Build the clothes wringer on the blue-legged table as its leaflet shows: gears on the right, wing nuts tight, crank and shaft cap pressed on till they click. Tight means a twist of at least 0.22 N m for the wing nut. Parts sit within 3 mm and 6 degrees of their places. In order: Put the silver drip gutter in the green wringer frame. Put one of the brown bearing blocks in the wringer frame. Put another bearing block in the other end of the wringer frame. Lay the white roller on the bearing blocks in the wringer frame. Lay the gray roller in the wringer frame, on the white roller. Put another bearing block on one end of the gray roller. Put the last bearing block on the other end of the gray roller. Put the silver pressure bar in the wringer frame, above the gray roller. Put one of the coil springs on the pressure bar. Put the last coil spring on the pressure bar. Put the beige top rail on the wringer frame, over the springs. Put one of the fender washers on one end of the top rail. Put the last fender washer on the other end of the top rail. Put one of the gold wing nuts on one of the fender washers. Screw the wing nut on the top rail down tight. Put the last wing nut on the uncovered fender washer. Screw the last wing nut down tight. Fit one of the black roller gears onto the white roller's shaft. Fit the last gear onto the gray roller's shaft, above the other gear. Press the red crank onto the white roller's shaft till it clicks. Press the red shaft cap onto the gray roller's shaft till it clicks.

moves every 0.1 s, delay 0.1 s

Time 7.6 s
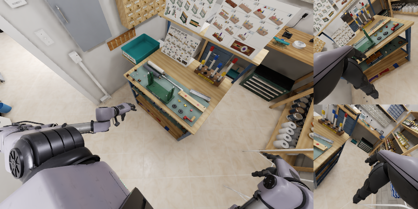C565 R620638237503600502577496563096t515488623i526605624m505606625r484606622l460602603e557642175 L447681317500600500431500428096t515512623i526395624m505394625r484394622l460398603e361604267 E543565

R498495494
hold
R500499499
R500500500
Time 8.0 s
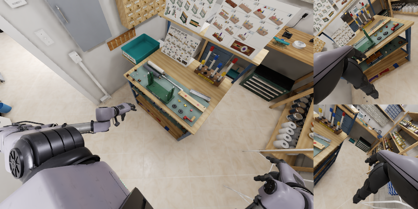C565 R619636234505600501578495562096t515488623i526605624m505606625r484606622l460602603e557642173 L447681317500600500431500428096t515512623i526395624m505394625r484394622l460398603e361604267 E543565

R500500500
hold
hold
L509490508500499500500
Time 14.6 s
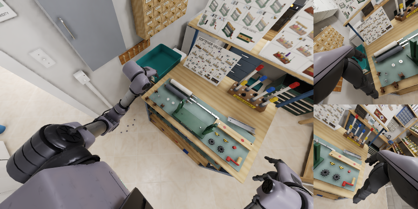C565 R621641232504600501578496562096t515488623i526605624m505606625r484606622l460602603e559646170 L492641355501600505441504419096t515512623i526395624m505394625r484394622l460398603e433646290 E543565

R500520500e501521501 L500521500e500522501
R500521500e501522500 L500521500e500522500
R500521500e500521500 L500521500e500521500
R500520500e501520501 L500519500e500520501
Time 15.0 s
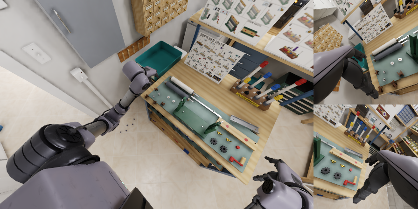C564 R621634231504600501578496562096t515488623i526605624m505606625r484606622l460602603e559639169 L493634354501600505441504419096t515512623i526395624m505394625r484394622l460398603e434640289 E543565

R500515500e503519502 L500515500e501519503
R500510500e504514502 L500510500e502514504
hold
hold
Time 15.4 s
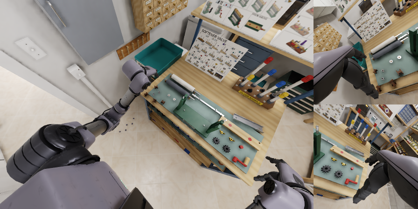C565 R621639232504600501578496562096t515488623i526605624m505606625r484606622l460602603e559645171 L492639354501600505442504419096t515512623i526395624m505394625r484394622l460398603e433645290 E543565

hold
hold
hold
R500500500 E495499
E474494
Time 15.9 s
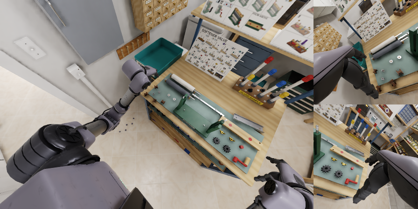C565 R618640236504600501578496562096t515488623i526605624m505606625r484606622l460602603e557647174 L489640358501600505442504419096t515512623i526395624m505394625r484394622l460398603e431647294 E543565

E442487
E407479
E383473
E375471
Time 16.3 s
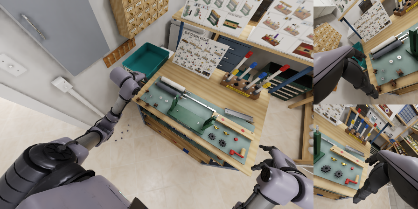C563 R622640244504600502569496573096t515488623i526605624m505606625r484606622l460602603e570646175 L478640348500600505453504412096t515512623i526395624m505394625r484394622l460398603e429647276 E533563

E385473
E413480
hold
hold
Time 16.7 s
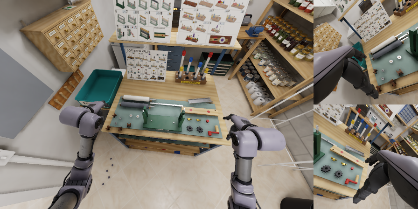C556 R600638304503600504525496597096t515488623i526605624m505606625r484606622l460602603e588645218 L423638325498600504501504400096t515512623i526395624m505394625r484394622l460398603e415645239 E505556

hold
hold
hold
hold
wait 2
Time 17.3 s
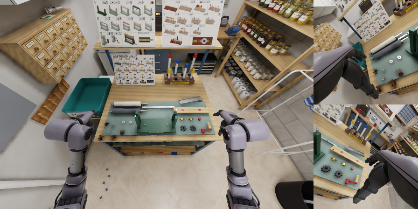C555 R588642310502600504514496599096t515488623i526605624m505606625r484606622l460602603e586649223 L410642311497600504513504401096t515512623i526395624m505394625r484394622l460398603e412649224 E500555

Rr500495501
Rr502472499l503485506
Rr505441477l510454501
Rr504443451l512439476
Rr502470453l508457452
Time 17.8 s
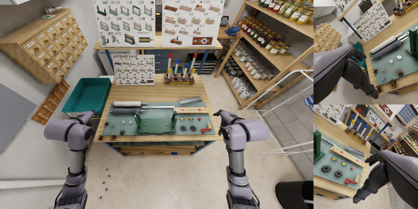C555 R588642310502600504514496599096t515488623i526605624m505606625r488556609l468566608e586649223 L410642311497600504513504401096t515512623i526395624m505394625r484394622l460398603e412649224 E500555

Rr500494470l503484461
Rr500500490
Rr500500495l500500495
R500499500l500501496 L500498500
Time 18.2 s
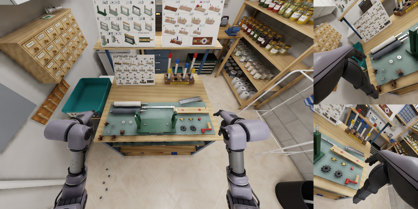C555 R588642310502600504514496599096t515488623i526605624m505606625r489540568l473537563e586649223 L410642311497600504513504401096t515512623i526395624m505394625r484394622l460398603e412649224 E500555

R500493500e500493500 L500493500e500493500
R500485500e500485500 L500486500e500485499
R500482501e499481499 L500482500e500481499
R500486500e499485499 L500486500e500484499
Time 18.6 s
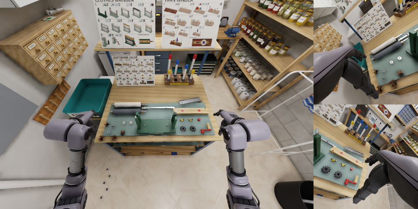C555 R593639313502600504514496599096t515488623i526605624m505606625r489540566l473538559e590647226 L415639314497600504513504401096t515512623i526395624m505394625r484394622l460398603e416647228 E500555

R500494500 L500493500
hold
L500500500
hold
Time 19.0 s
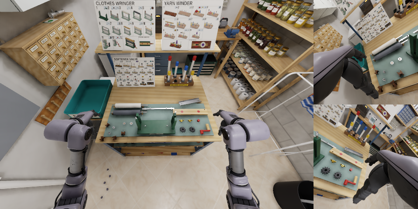C555 R591643312502600504514496599096t515488623i526605624m505606625r489540566l473538559e589649225 L413642312497600504513504401096t515512623i526395624m505394625r484394622l460398603e415649225 E500555

hold
B501499501
B506496506
B517490515
B531483526
B543477536
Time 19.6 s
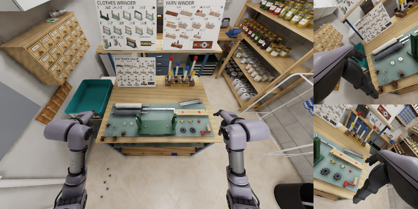C555 R592638316502600504513496599096t515488623i526605624m505606625r489540566l473538559e590644230 L414638315497600504514504401096t515512623i526395624m505394625r484394622l460398603e416644228 E500555

B551473543
B555471547
B555471547
B553472546
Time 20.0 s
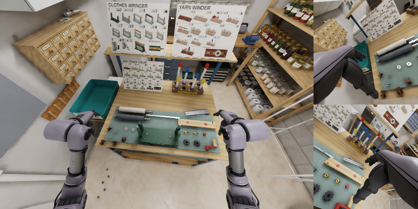C555 R588639316502600504512496599096t515488623i526605624m505606625r489540566l473538559e587646230 L410639314498600504515505401096t515512623i526395624m505394625r484394622l460398603e413646227 E500555

B547476541
B539480534
B527485524
B513492512
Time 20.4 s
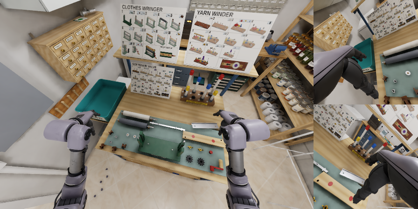C555 R590640318502600504513496599096t515488623i526605624m505606625r489540566l473538559e588646231 L412640316498600504514505401096t515512623i526395624m505394625r484394622l460398603e414647228 E500555

hold
hold
hold
hold
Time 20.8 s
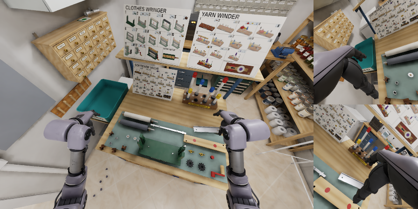C555 R589644316502600504515496599096t515488623i526605624m505606625r489540566l473538559e586650229 L411643318497600504512504401096t515512623i526395624m505394625r484394622l460398603e412650231 E500555

hold
R505513506499499501500t500502501i500498501m500498500
R511527513497499501500t500505501i499495501m500494500
R516538517496498501500t500508501i499492501m500491500
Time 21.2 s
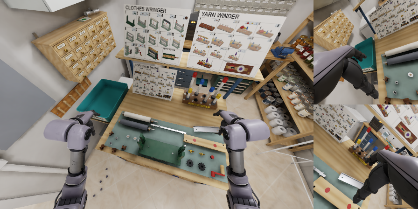C555 R590645317502600504514496599096t515488623i526605625m505606625r489540566l473538559e587650229 L411643318497600504512504401096t515512623i526395624m505394625r484394622l460398603e412650231 E500555

R518543520496498502500t500510501i499491500m500490500
R519546521496498502500t500510500i499491500m500490500
R520547523496498502500t500510500i499490500m500490500
R519546522497497502500t500510500i499490500m500490500
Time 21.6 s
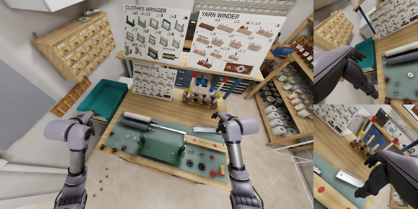C555 R597663325499600497511503599078t515500625i525593626m505594625r489540566l473538559e589649229 L411644318497600504512504401096t515512623i526395624m505394625r484394622l460398603e412650231 E500555

R520548522497497502500t500511500i499490500m500489500
R519547522496498501500t500511500i499490500m500489500
R518546522496498501500t500510500i499489500m500489500
R516539520497498501500t500510500i499489500m500489500
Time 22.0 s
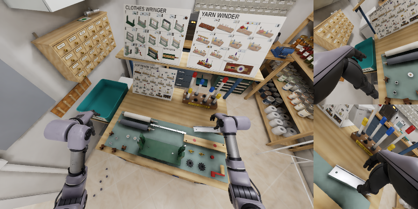C555 R605682333496599490507510599052t515513625i523580626m505580625r489540566l473538559e588646237 L411644318497600504512504401096t515512623i526395624m505394625r484394622l460398603e412650231 E500555

R514533515498499501500t500510500i499489500m500489500
R508519509t500510500i499494500m500495500
R502507503500500500500t500503500i500495500m500495500
R500501501t500504500
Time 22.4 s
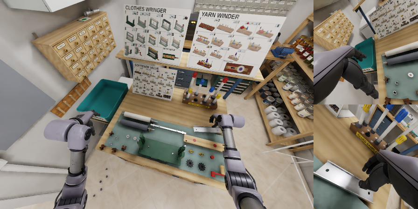C555 R611696339494599486505514599027t515526625i522567626m505567625r489540566l473538559e586642246 L411643318497600504512504401096t515512623i526395624m505394625r484394622l460398603e412650231 E500555

Rt500505499i500495499m500496499
R499501501t500501500i500499500m500499500
R494509501499499500500t499500500i500501500
R489518502498498500500t500499500
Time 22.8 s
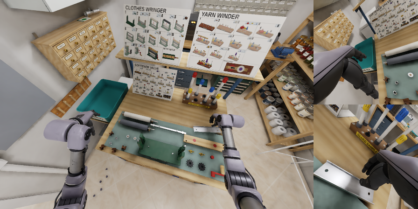C555 R611696340494599486505514599018t515530624i522563625m505564625r489540566l473538559e586642246 L411644318497600504512504401096t515512623i526395624m505394625r484394622l460398603e412650231 E500555

R488523503498498500500
R490525502
R494523501499499500500
R498519501
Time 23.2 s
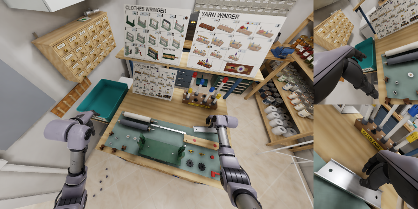C555 R606705341494598484503517599020t515529624i522565626m505564625r489540566l473538559e582642250 L411643318497600504512504401096t515512623i526395624m505394625r484394622l460398603e412650231 E500555

R500511500
R501504500
hold
R500500500
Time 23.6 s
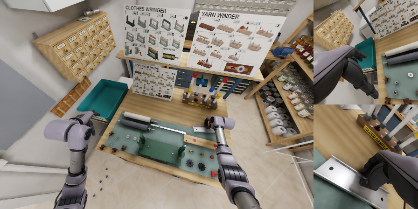C555 R606710341494598483502517598020t515529624i522565626m505564625r489540566l473538559e580641252 L411644318497600504512504401096t515512623i526395624m505394625r484394622l460398603e412650231 E500555

Rt500501500i500498500m500498500
Rt500505500i499494500m500495500
Rm500495500
Rt500504500i499494500m500495500
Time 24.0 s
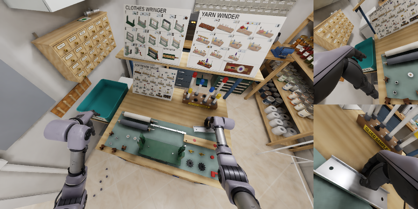C555 R606710341494598483502517599016t515531624i522562626m505562626r489540566l473538559e580641252 L411644318497600504512504401096t515512623i526395624m505394625r484394622l460398603e412650231 E500555

Rt500504500i499494500m500494500
Rt500504500i499494500m500494500
Rt500504500i499494499m500494499
Rt500504500
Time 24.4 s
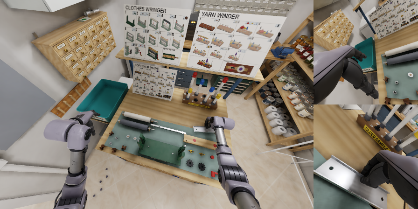C555 R606710341494598483502517599003t515536624i521555626m505555626r489540566l473538559e580641252 L411643318497600504512504401096t515512623i526395624m505394625r484394622l460398603e412650231 E500555

Rt500501500m500499500
Rt501515494i499491497m500493496r500500499l500500499
Rt504529486i499484493m500486492r500500497l500500497
Rt506538478i498478489m500481488
R500498501r500500497l500500498
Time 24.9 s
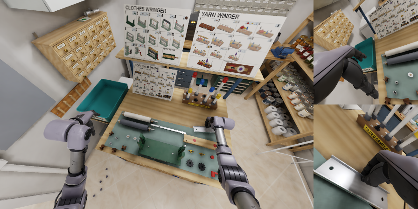C555 R606710341494598483502517599000t515540624i521552626m505552625r489540564l473538557e580641252 L411643318497600504512504401096t515512623i526395624m505394625r484394622l460398603e412650231 E500555

R500489501i498478489m500481489r500500497l500500498
R500478501500501500500l500500498
R497470502500504499500r500500497l500500498
R492467503500507499500
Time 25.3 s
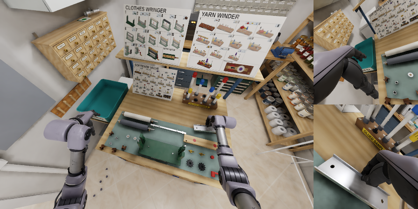C555 R606704341495598483504517599000t515540624i521552626m505551625r489540561l473538555e581642250 L411643318497600504512504401096t515512623i526395624m505394625r484394622l460398603e412650231 E500555

R486469506501511499500m500482488r500501497l500501498
R484473508501514498500
R484480507501513498500
R487484506501510499500r500501498l500501498
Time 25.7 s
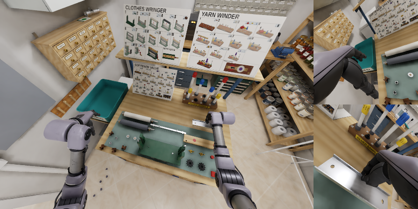C555 R600692343494599486520515597000t515540624i521552626m505551625r488541557l473539553e577644249 L411644318497600504512504401096t515512623i526395624m505394625r484394622l460398603e412650231 E500555

R494491503500506499500
hold
R500499500500500500500
hold
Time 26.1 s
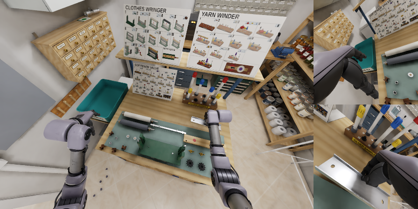C555 R598689345495599487528514595000t515540624i521552626m505551625r488542556l472540551e574645250 L411643318497600504512504401096t515512623i526395624m505394625r484394622l460398603e412650231 E500555

R500500500
B499501500
B494505505
B485513513
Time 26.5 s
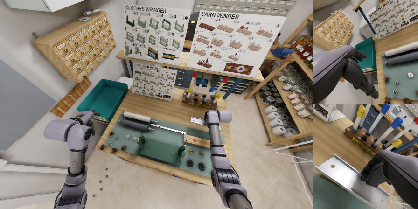C555 R597689345495599487527514595000t515540624i521552626m505551625r488542556l472540551e574645249 L411643318497600504512504401096t515512623i526395624m505394625r484394622l460398603e412650231 E500555

B474522523
B465531531
B458537538
B453540541
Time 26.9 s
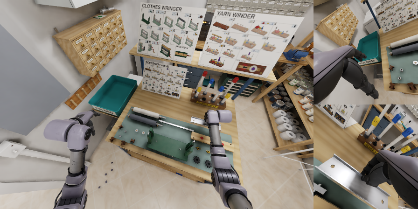C555 R593684346495599487525514596000t515540624i521552626m505551625r488542556l472540551e574639251 L407638315497600504515504401096t515512623i526395624m505394625r484394622l460398603e412644232 E500555

Ri498477488m500482489r500501500l500501500 B451541543
B452540542
B457536539
B463531533
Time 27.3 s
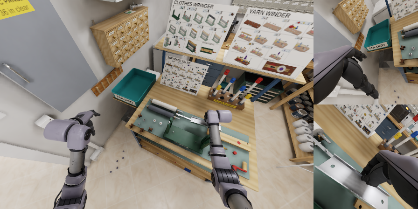C555 R593687342495599487525514596000t515540624i521552626m505551625r488543556l472540551e575642248 L408641311497600504515504401096t515512623i526395624m505394625r484394622l460398603e413647228 E500555

B472524526
B483515516
B493506507
hold
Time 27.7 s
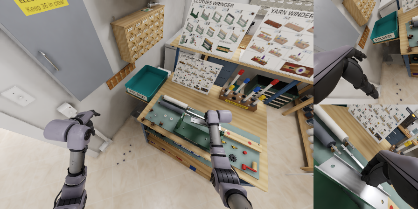C555 R597687339495599487527514595000t515540624i521552626m505551625r488543556l472540551e574642244 L411640313498600504512504401096t515512623i526395624m505394625r484394622l460398603e412647227 E500555

hold
hold
hold
hold
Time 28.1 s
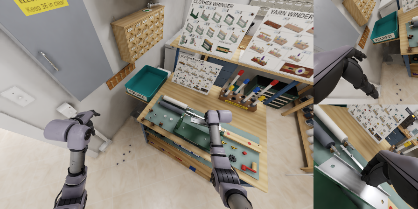C555 R598686339494599487528514595000t515540624i521552626m505551625r488543556l472540551e574642244 L412640314497600504512504401096t515512623i526395624m505394625r484394622l460398603e412647227 E500555

hold
R494492502500505499500
R488484505501510499500
R481478507502514498500
R479480505502515498500
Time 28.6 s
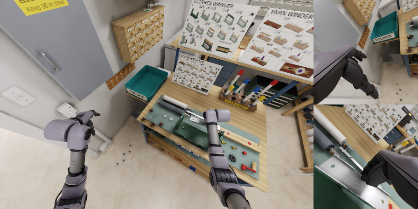C555 R596683340494599489534513593000t515540624i521552626m505551625r488543556l472540551e571642245 L412640314497600504512504401096t515512623i526395624m505394625r484394622l460398603e412647227 E500555

R478491497501512498500
R482506488500507499500
R486515482
R489517482
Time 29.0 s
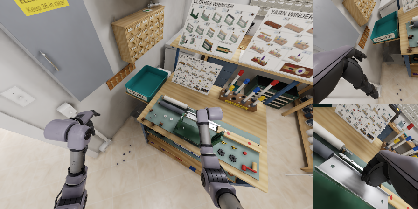C555 R588680339495600491550510586000t515540624i521552626m505551625r488543556l472540551e562644244 L412640314497600504512504401096t515512623i526395624m505394625r484394622l460398603e412647227 E500555

R490517484
R491517484
R491518484
R491517484
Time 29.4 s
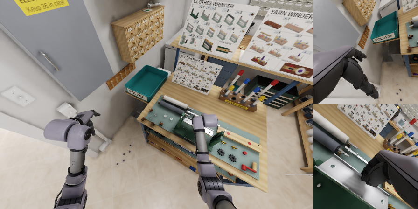C555 R583687332495600491550510586000t515540624i521552626m505551625r488543556l472540551e558648236 L412640314497600504512504401096t515512623i526395624m505394625r484394622l460398603e412647227 E500555

R490518484
R491516485
R495510491
hold
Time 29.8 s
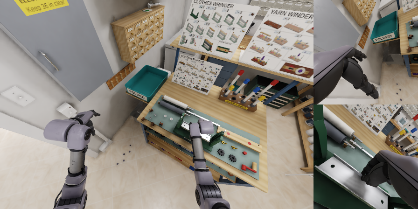C555 R579694326495600491550510586000t515540624i521552626m505551625r488543556l472540551e555652229 L412640314497600504512504401096t515512623i526395624m505394625r484394622l460398603e412647227 E500555

hold
R500499500
hold
R500499500499499501500
R500499500499497503500
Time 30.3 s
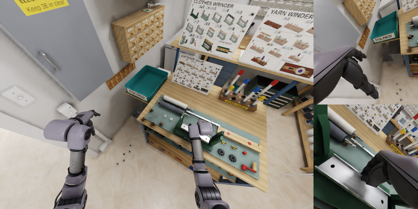C555 R579695325495600491550510586000t515540624i521552626m505551625r488543556l472540551e555652228 L412640314497600504512504401096t515512623i526395624m505394625r484394622l460398603e412647227 E500555

R501499501499495504500
R501501500498495504500
hold
hold
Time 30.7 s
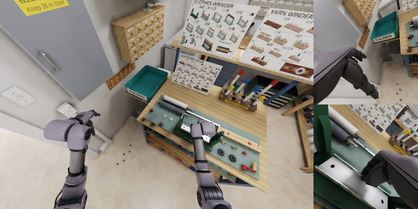C555 R579695325491599489545514588000t515540624i521552626m505551625r488543556l472540551e558652229 L412640314497600504512504401096t515512623i526395624m505394625r484394622l460398603e412647227 E500555

hold
R500500500
R500501500i498476487m500483489
R500505500
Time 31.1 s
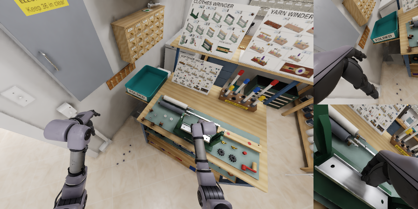C555 R579696325491599489544514589000t515540624i521552626m505551625r488543556l472540551e558652229 L412640314497600504512504401096t515512623i526395624m505394625r484394622l460398603e412647227 E500555

R500509500
R500511500
R500511500
R500507500
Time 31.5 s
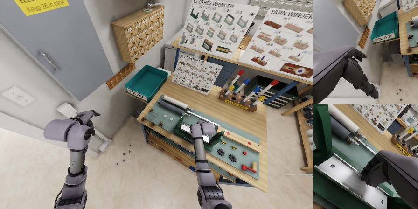C555 R579699325491599489544514589000t515540624i521552626m505551625r488543556l472540551e558652229 L412640314497600504512504401096t515512623i526395624m505394625r484394622l460398603e412647227 E500555

R500502500
hold
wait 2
Lr501508501l500501501
Lr503538496l504520506
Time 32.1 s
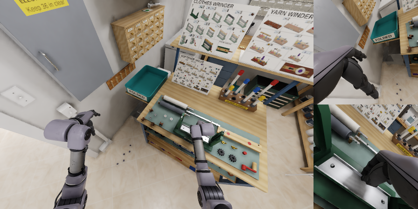C555 R579701325491599489544514589000t515540624i521551625m505551625r488543556l472540551e558652229 L412640314497600504512504401096t515512623i526395624m505394625r484394622l460398603e412647227 E500555

Lr505562470l511551497
Lr504551450l512560470
Lr501524456l507538452
Ll502512465
